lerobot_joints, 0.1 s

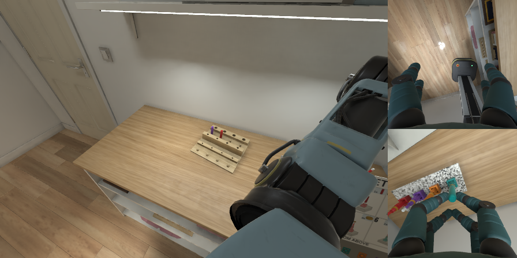R joints 14 118 -106 61 1 56 81, 3 -757 143, 0 0 -100, 100 1 0, 9, tips 18 -13 131, 19 13 131, -19 5 130, -19 -7 130. L joints 116 42 -101 86 -71 98 -47, 509 213 341, 0 0 -100, 0 -100 0, 112, tips 19 66 131, 19 -66 131, -19 -66 131, -19 66 131. Torso joints 726. Base. Head -46 41. Camera 111 -62 634, 52 -54 -66, -72 -70 0
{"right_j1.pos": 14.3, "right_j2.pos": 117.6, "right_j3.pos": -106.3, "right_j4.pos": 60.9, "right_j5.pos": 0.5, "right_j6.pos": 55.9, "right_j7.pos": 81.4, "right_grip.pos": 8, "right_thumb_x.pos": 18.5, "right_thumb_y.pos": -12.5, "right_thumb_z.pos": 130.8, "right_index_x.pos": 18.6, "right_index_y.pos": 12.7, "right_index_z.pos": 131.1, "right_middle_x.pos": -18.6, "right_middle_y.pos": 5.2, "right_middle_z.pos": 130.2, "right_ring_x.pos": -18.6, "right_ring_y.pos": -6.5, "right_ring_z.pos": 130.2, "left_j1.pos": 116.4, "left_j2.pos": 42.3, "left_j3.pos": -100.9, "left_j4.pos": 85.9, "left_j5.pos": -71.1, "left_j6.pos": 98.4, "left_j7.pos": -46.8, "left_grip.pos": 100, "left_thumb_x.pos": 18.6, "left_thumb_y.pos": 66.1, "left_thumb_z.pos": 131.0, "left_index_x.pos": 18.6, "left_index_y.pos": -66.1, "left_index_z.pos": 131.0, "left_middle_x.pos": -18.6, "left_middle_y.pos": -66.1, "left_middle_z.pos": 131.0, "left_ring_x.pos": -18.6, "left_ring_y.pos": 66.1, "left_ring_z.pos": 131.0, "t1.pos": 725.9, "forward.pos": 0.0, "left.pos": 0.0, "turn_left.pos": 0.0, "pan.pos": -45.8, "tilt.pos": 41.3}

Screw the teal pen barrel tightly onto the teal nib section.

{"right_j1.pos": 7.9, "right_j2.pos": 117.0, "right_j3.pos": -107.5, "right_j4.pos": 61.7, "right_j5.pos": 9.5, "right_j6.pos": 55.9, "right_j7.pos": 109.8, "right_grip.pos": 0, "right_thumb_x.pos": 18.5, "right_thumb_y.pos": -5.5, "right_thumb_z.pos": 128.3, "right_index_x.pos": 18.6, "right_index_y.pos": 1.0, "right_index_z.pos": 126.9, "right_middle_x.pos": -18.6, "right_middle_y.pos": -3.6, "right_middle_z.pos": 126.0, "right_ring_x.pos": -18.6, "right_ring_y.pos": 2.0, "right_ring_z.pos": 126.1, "left_j1.pos": 116.4, "left_j2.pos": 42.2, "left_j3.pos": -100.9, "left_j4.pos": 85.9, "left_j5.pos": -71.1, "left_j6.pos": 98.4, "left_j7.pos": -46.8, "left_grip.pos": 100, "left_thumb_x.pos": 18.6, "left_thumb_y.pos": 66.1, "left_thumb_z.pos": 131.0, "left_index_x.pos": 18.6, "left_index_y.pos": -66.1, "left_index_z.pos": 131.0, "left_middle_x.pos": -18.6, "left_middle_y.pos": -66.1, "left_middle_z.pos": 131.0, "left_ring_x.pos": -18.6, "left_ring_y.pos": 66.1, "left_ring_z.pos": 131.0, "t1.pos": 725.9, "forward.pos": -0.2, "left.pos": -0.1, "turn_left.pos": 0.0, "pan.pos": -45.7, "tilt.pos": 41.3}
